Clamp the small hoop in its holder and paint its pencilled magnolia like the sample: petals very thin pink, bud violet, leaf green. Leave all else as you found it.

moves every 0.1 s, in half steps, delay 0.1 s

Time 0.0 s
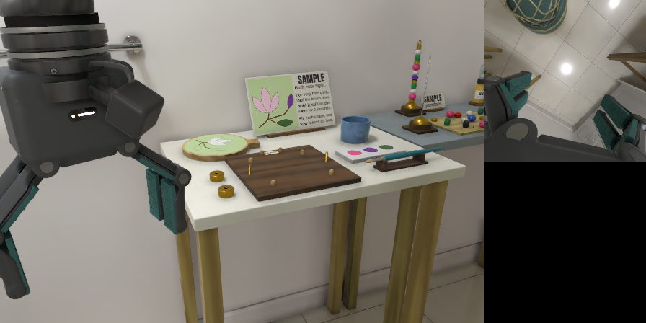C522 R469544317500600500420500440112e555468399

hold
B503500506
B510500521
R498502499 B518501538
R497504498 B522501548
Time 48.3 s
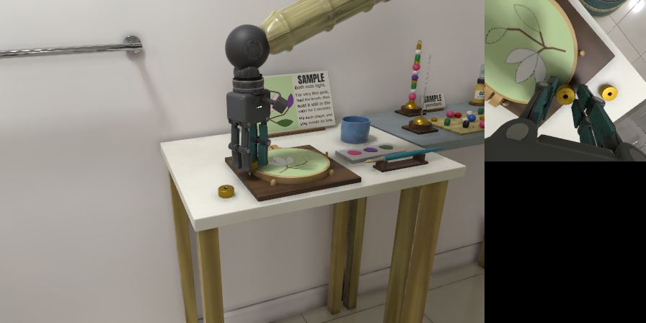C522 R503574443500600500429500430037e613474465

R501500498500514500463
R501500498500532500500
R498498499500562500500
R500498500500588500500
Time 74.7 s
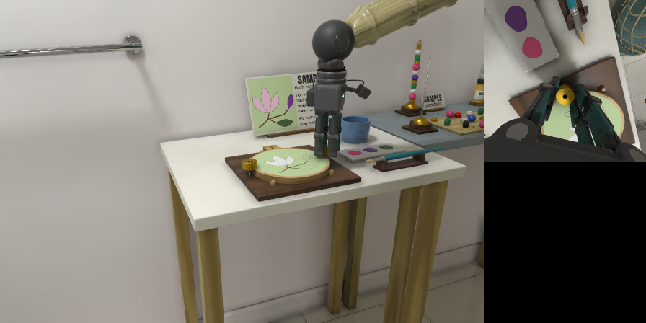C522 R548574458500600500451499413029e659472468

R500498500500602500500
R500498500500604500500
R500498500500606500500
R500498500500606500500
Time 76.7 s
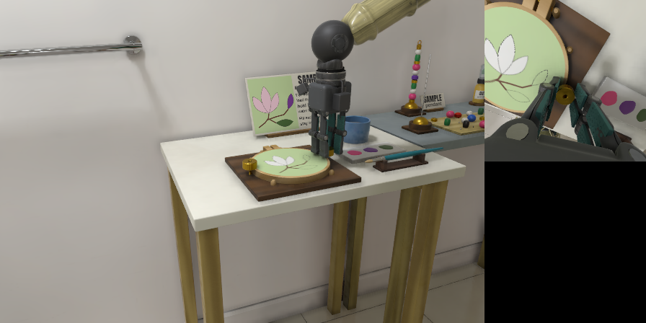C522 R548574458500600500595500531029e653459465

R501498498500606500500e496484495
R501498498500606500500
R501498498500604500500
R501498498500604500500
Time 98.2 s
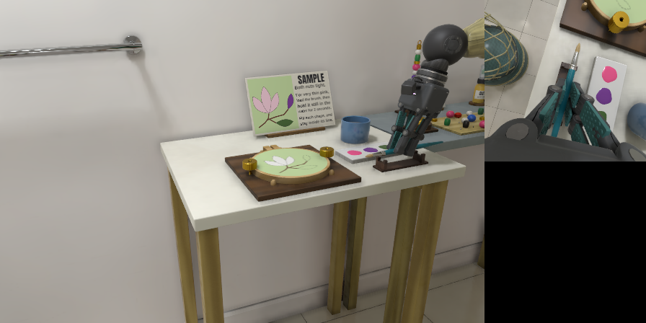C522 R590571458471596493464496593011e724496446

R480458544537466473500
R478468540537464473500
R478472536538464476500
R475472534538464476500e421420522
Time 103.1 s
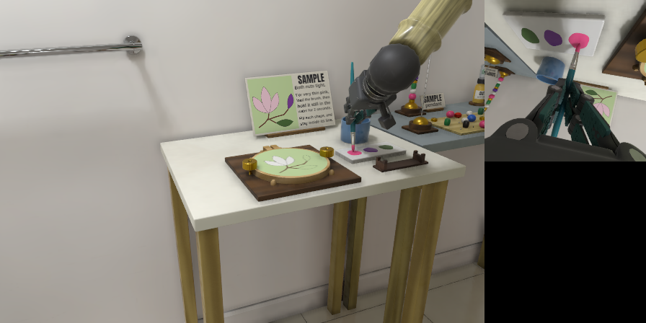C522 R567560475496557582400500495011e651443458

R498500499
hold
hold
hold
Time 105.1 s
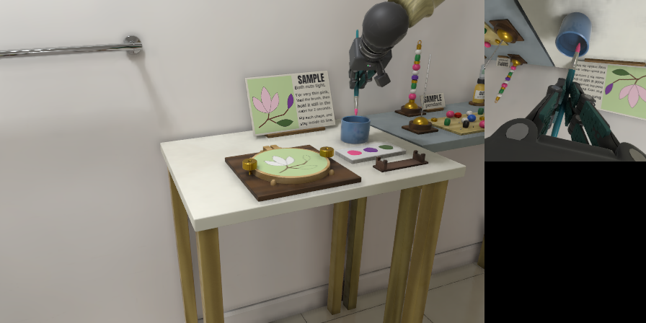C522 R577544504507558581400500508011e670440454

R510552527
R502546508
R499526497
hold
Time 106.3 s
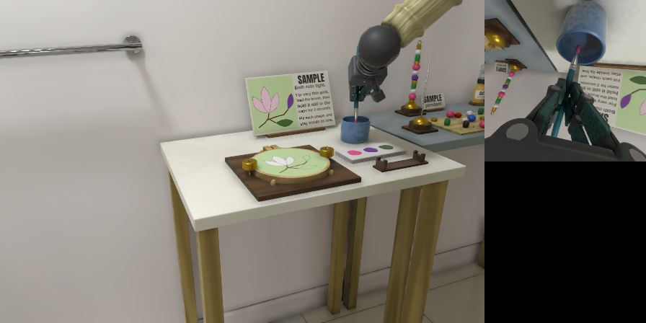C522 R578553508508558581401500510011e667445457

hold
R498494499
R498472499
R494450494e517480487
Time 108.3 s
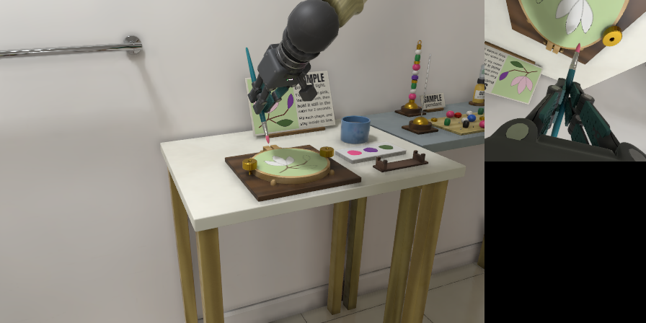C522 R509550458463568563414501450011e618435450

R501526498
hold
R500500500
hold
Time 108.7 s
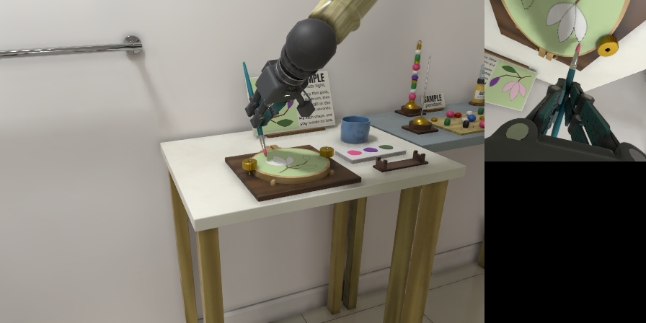C522 R509554457463568563414500449011e616437451

hold
R500502500
R502506501
R501508503
R501508503
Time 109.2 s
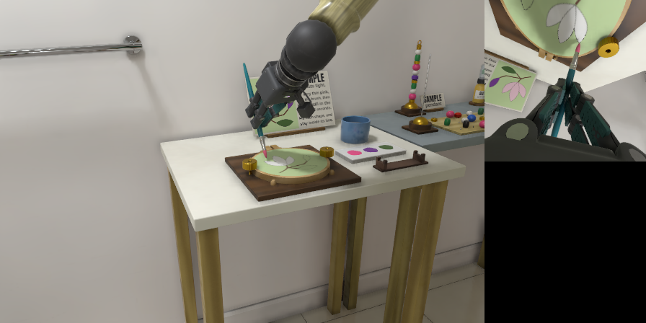C522 R509555458463568563414500449011e616438452

R499506502
R500504500
R498504499
R498504499
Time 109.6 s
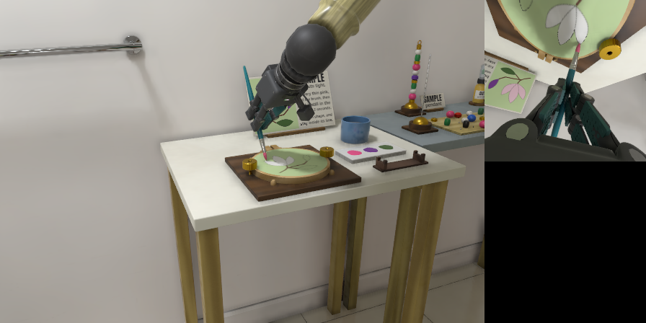C522 R509556458463568563414500449011e616439452

R500504500
R500500500
hold
hold
hold
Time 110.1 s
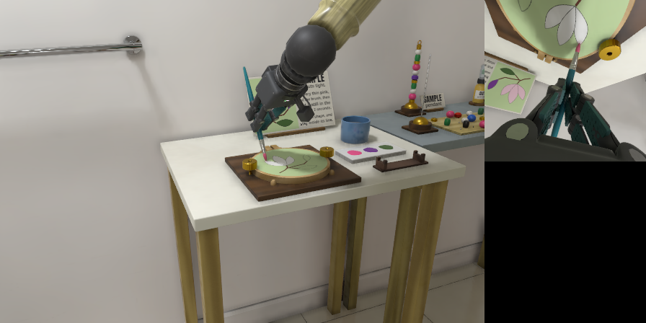C522 R509556458463568563414500449011e616439452

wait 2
R501502498
R502504497
R502504492
R504504489
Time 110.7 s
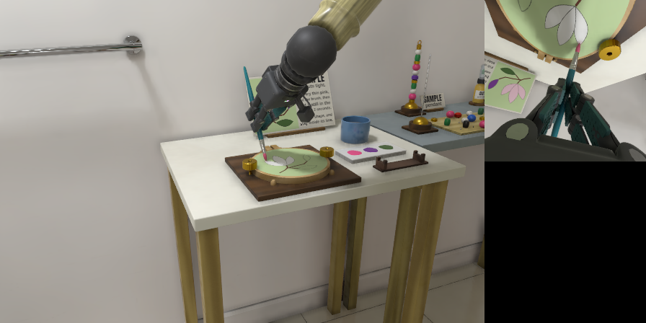C522 R509556457463567564414501449011e615439452

R505504484
R507504485
R507504485
R508504486
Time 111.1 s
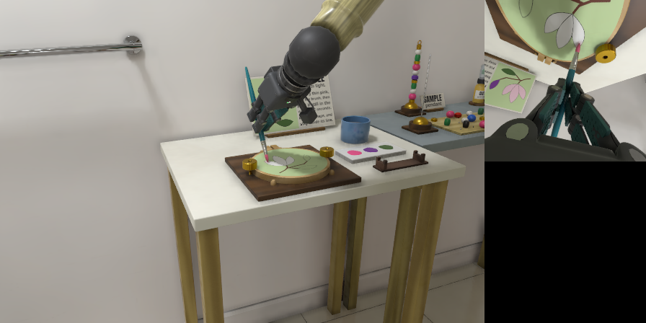C522 R510556455463567564414501449011e615438452

R510504487
R510504487
R512504488
R512504491
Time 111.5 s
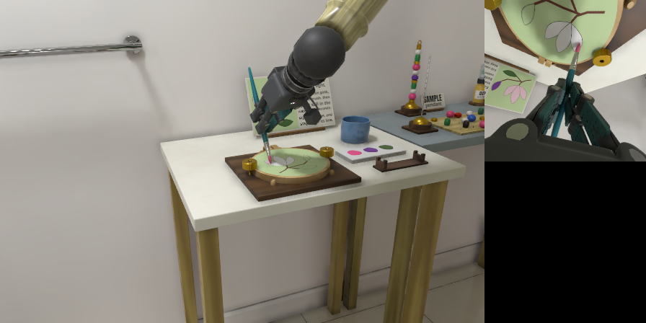C522 R512556453463567564414500449011e616438452

R513504494
R515504495
R515504495
R514504497
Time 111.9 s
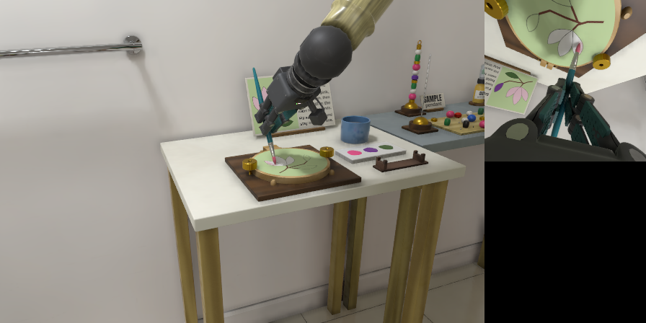C522 R515556452462567563414500449011e618438452

R515504498
R515504498
R515504498
R513502498
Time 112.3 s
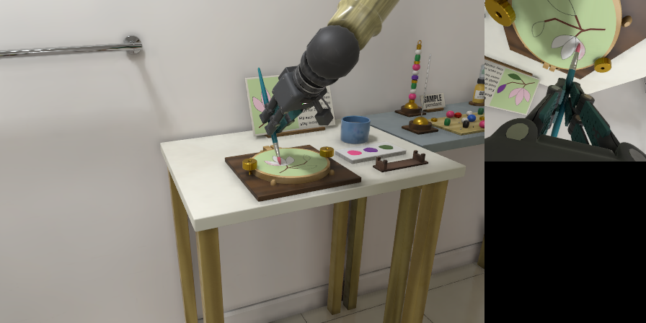C522 R517556452462568563414500449011e620437452

R508498498
R502492501
R480492514e497502501
R460494527
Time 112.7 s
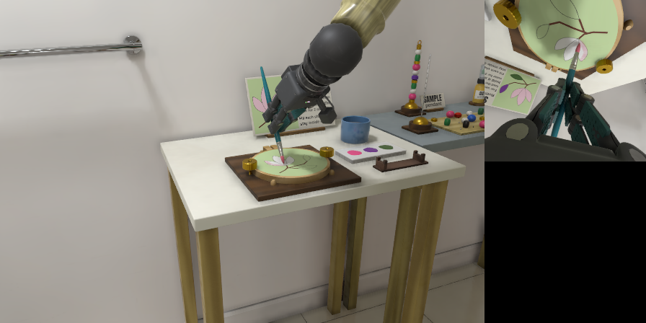C522 R516555453463568563414501449011e620437452

R461502530
R471504520
R488506509
R496508502
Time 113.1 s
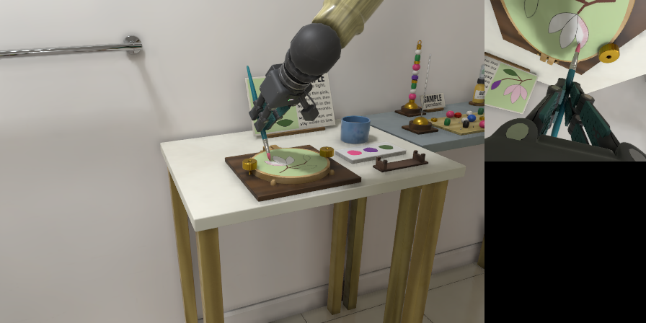C522 R510556457463568563414501449011e616438452

R505506499
R509504496
R513504494
R514504492
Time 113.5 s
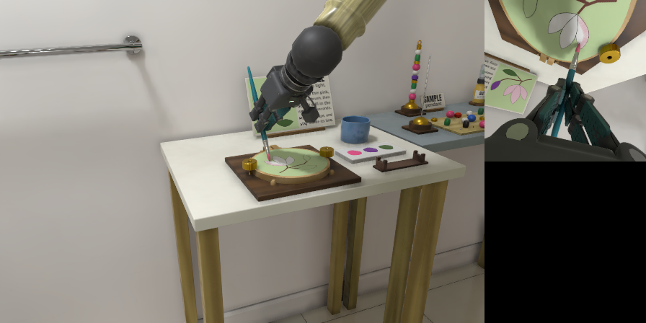C522 R511556457462567564414500449011e617438452

R514504492
R513504494
R512504491
R511504490
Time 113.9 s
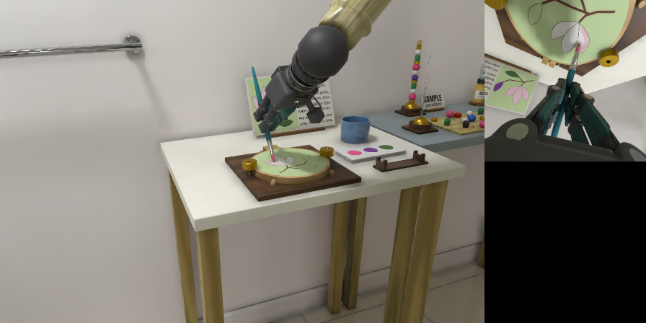C522 R514556455462567564414500449011e619438452

R509504489
R509504489e506506506
R510504487e506506506
R511504490e505502503
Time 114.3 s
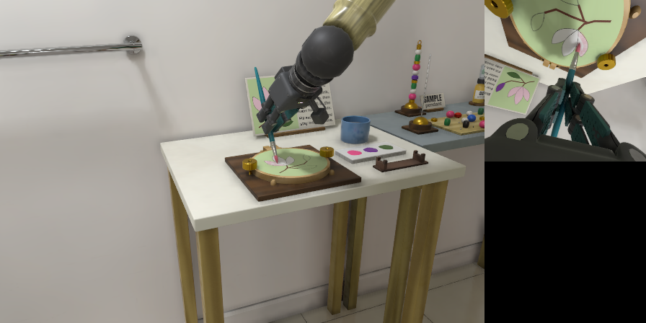C522 R515556454463567564414500449011e619438453

R512504488e504498500
R511502490e505496499
R509498494498500499500e507494497
R503492499
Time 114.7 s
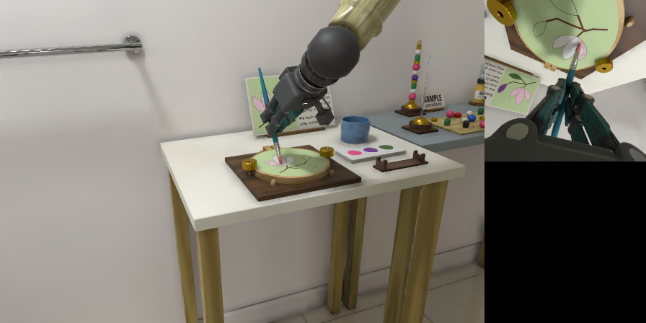C522 R517556452463568563414500449011e621438453

R486490508
R469494516
R466502517
R478506513
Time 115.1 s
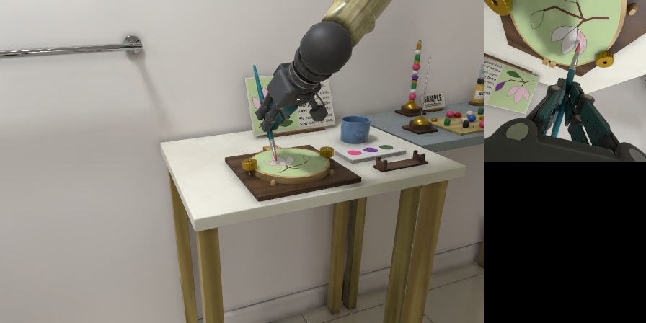C522 R512555455463568563414500449011e618437451

R491506506
R497508501
R502506497
R507504492
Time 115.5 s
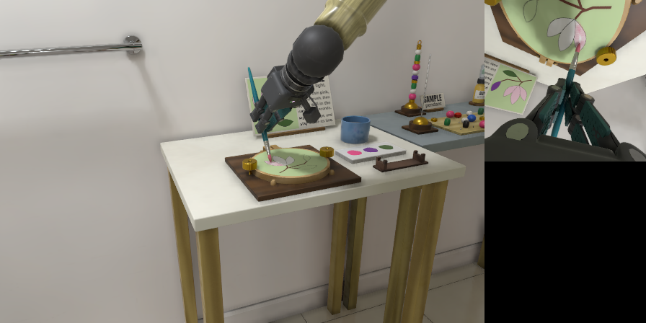C522 R511556456463568563414500449011e616438452

R511504490
R512504491
R512504491
R512504491
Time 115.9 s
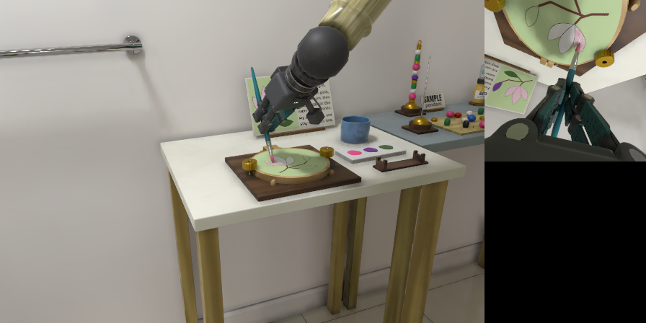C522 R513556454462568563414500449011e618438452

R511504493
R511504493e507504504
hold
hold
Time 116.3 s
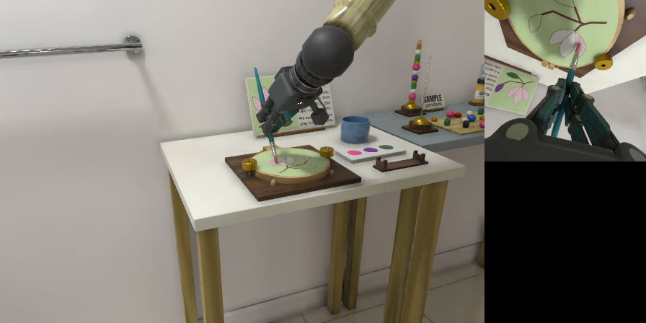C522 R515556453462567563414499449011e619438452

R503504499
hold
R503500499
R503478499
R511452502501502498500
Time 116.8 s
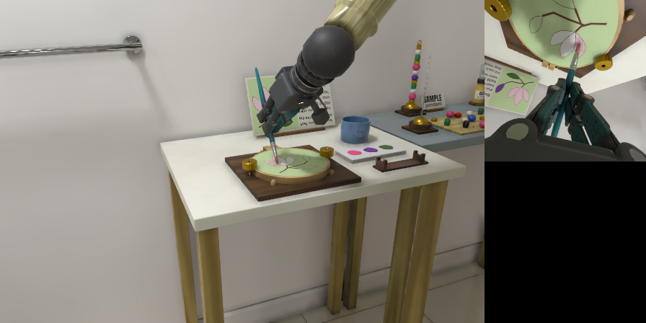C522 R515556453463568563414500449011e620437452

R547446519504512500500e552468492
R587460538506524501500e573482502
R613480552508530502500e579494508
R621492555510534503500e576500509
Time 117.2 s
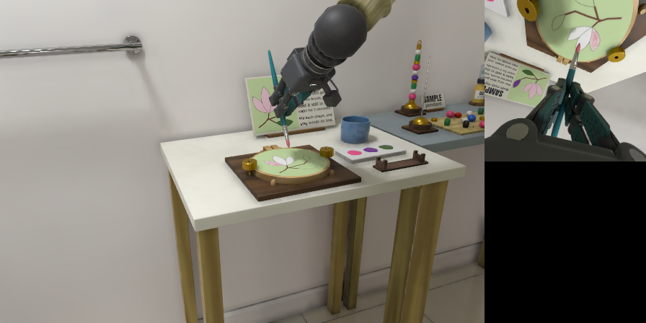C522 R531546460471565570408500461011e634432451

R622498553511536502500e574506510
R622498550511536502500e572510508
R621504552509534501500e570512507
R609514547509532501500e558518509
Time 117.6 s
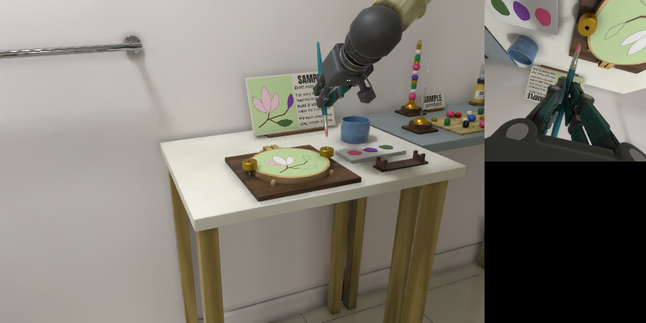C522 R554546469486560578402500482011e651434453

R573532530506522501500
R536550515504512500500
R513554506
R503548499
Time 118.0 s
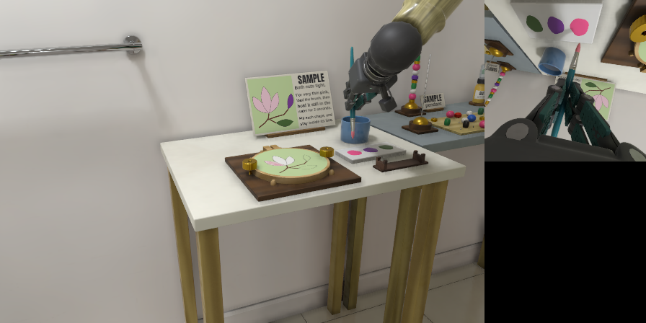C522 R567554475496557582400500496011e652440456

R501526498
hold
hold
hold
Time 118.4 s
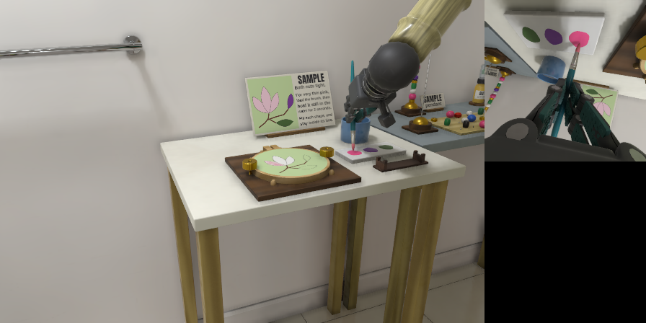C522 R568559475497557582400500496011e650442457

R498502499
R498506499
R498508499
R501506498
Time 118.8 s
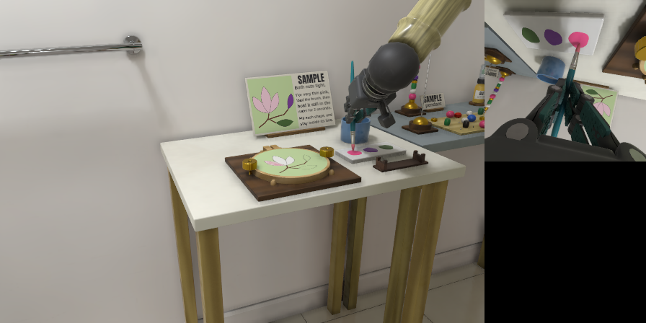C522 R567560475497557582400500496011e649442458

R501504498
hold
R500502500
hold
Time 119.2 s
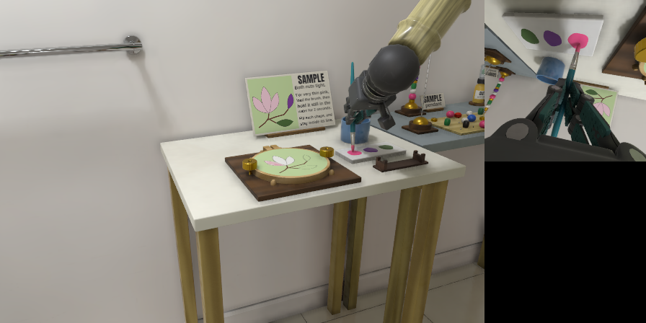C522 R567560475496557582400500496011e649442458

hold
R500500500
hold
hold
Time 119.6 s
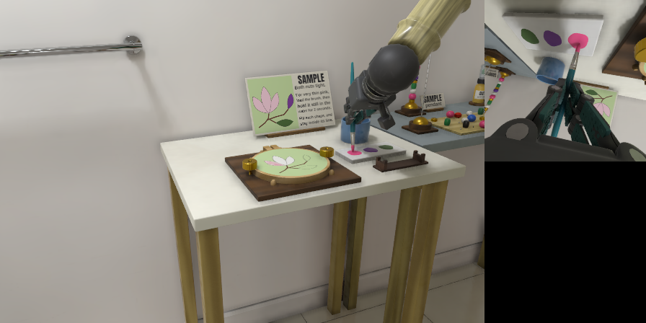C522 R567560475496557582400500496011e649442458

hold
hold
R500502500
hold
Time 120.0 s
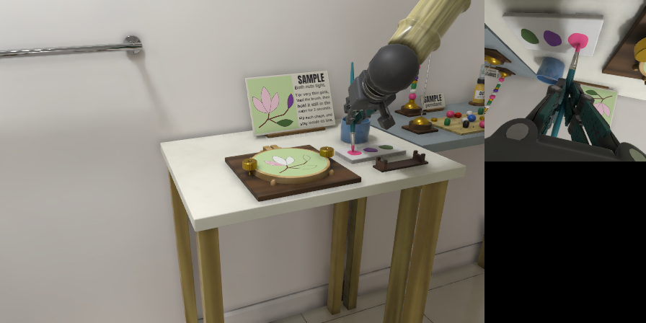C522 R567560475496557582400500496011e649442458

hold
hold
R500500500
hold
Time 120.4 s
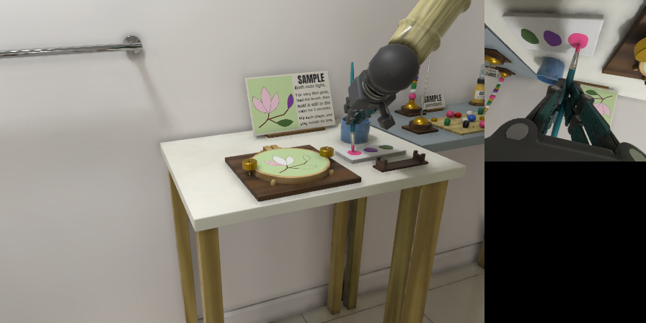C522 R567560475496557582400500496011e649442458

hold
R501502498
hold
hold
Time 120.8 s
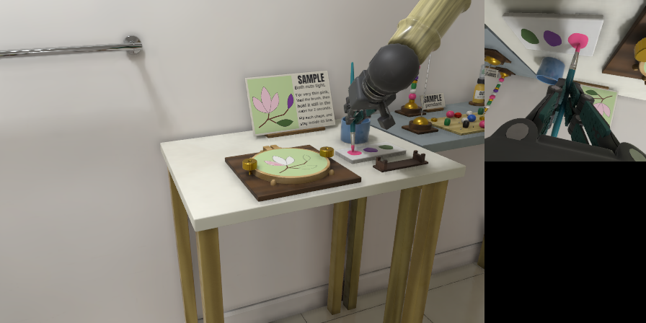C522 R567560475496557582400500496011e649442458

R500502500
hold
hold
R500478500
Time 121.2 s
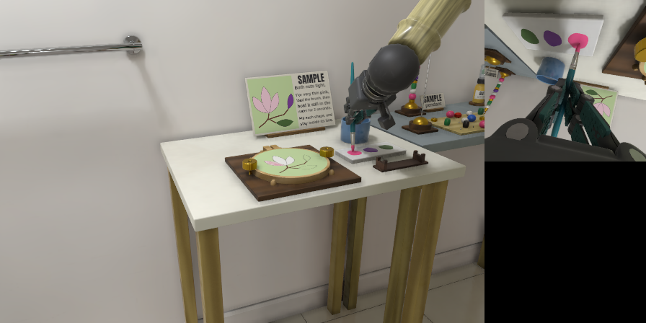C522 R567560475496557582400500496011e649442458

R502452501
R504422512500502500500
R508412528500504500500e561460472
R520436564500510500500e563484484
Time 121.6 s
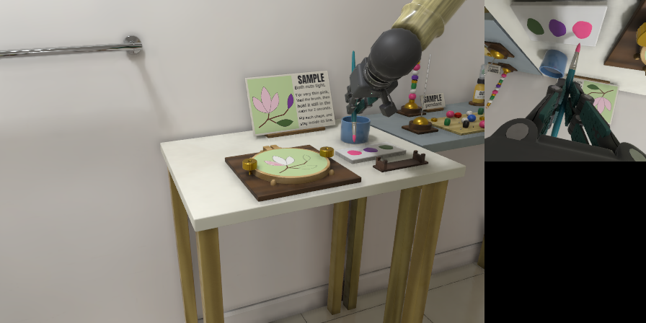C522 R568548477497557582400500496011e659435453

R533474597501514498500e553508497
R536498615501514498500
R534504610500514500500
R526520584502512501500
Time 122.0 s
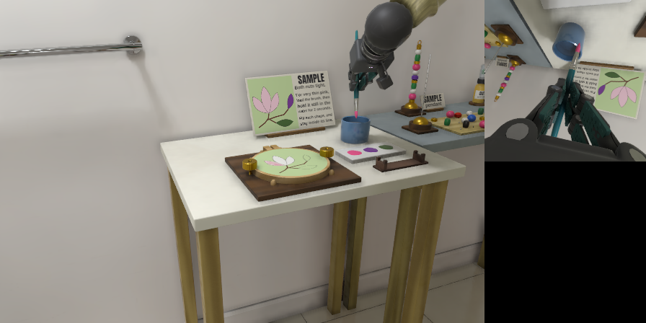C522 R575543500506558581400500507011e668437453

R519542554502508501500
R508552526e488530521
R502546508e487528518
R501526498
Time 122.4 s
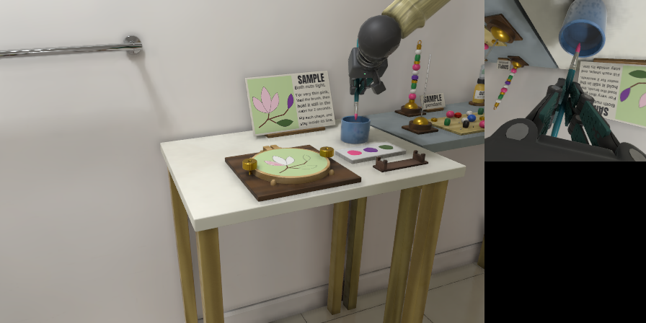C522 R578551508509558581401500511011e666443456

hold
hold
hold
hold
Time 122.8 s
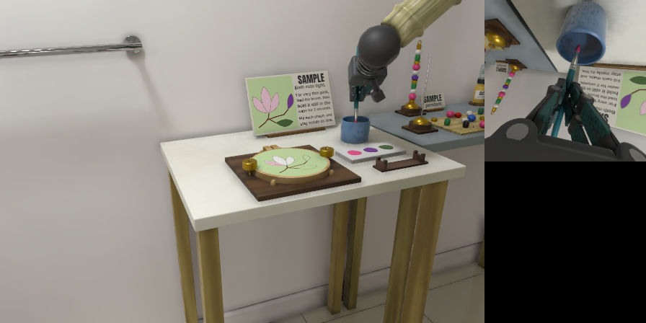C522 R578553508509558581401500511011e666444457

hold
hold
R498494499
R498476499
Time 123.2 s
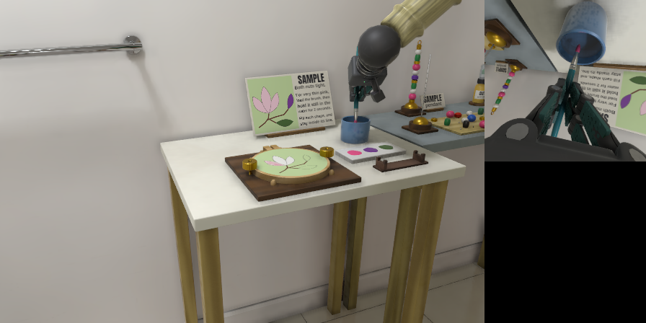C522 R578553508509558581401500511011e666443457

R494454494
R470448477498494499500
R437452457497486498500e475470487
R412474444494482499500e452476494
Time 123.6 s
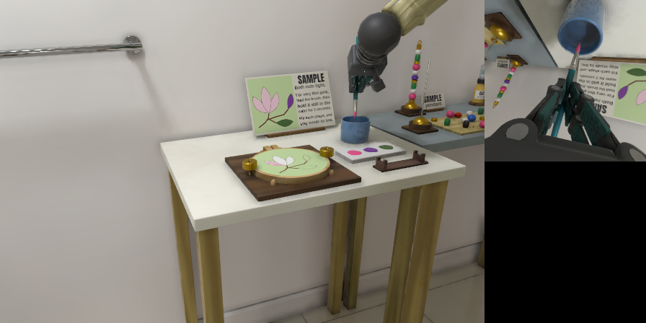C522 R572544503505559581400501506011e665438454

R402492438491480499500e437480497
R398502433491478499500e429484497
R398502433491476499500e428488496
R398500433491476499500e430488495
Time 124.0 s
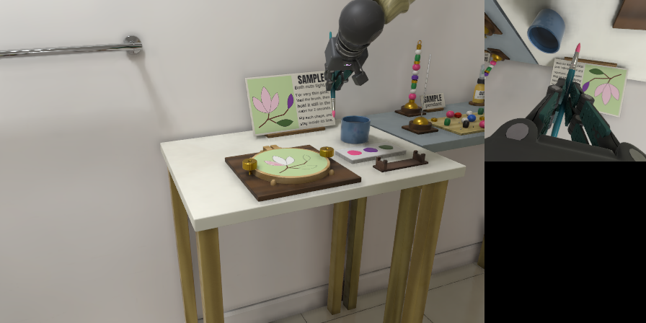C522 R553543492495563578400501493011e650434453

R398500433491476499500e429490494
R398502433491478499500e428494492
R398504433491478499500e428496492
R402508434491478499500
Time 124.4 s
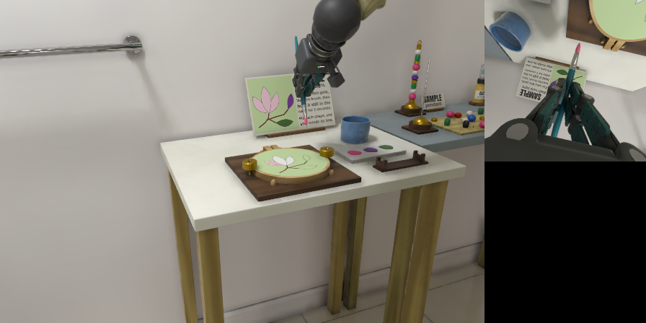C522 R529543476482568571403502474011e633432451

R410514441493480500500
R440534459495486501500
R470548480497492501500
R491550495e479532515
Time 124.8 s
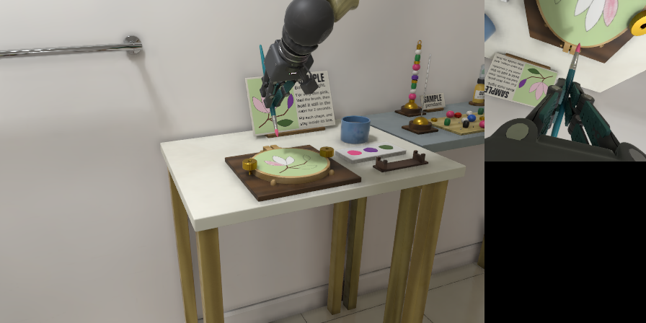C522 R515548467476571566406501465011e620434450

R498542499
R500524500
hold
hold
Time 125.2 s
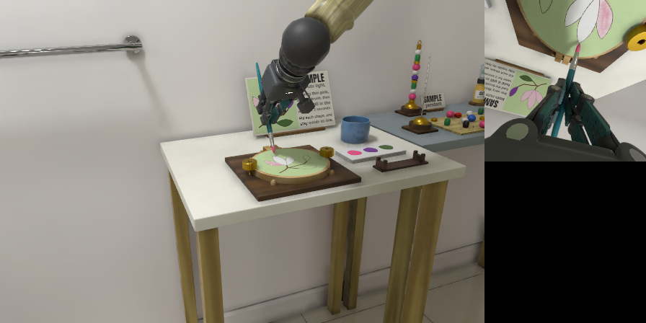C522 R514555467475571566407501464011e618438452

hold
hold
R501504498
R501506498
